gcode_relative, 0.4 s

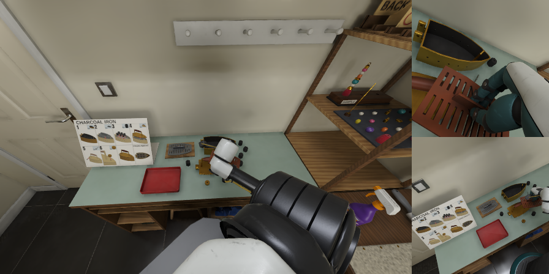R 308 -408 171, 0 0 -100, 50 -86 0, 0, tips 15 39 124, 24 53 126, 6 53 125, -10 42 56, -22 42 51. Base. Camera 50 -58 762, 53 -46 -72, -66 -75 0

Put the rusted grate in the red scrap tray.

G91 G1 X-1.7 Y0.8 Z0.4 A0.1 B-0.4 C0.0 S0.0
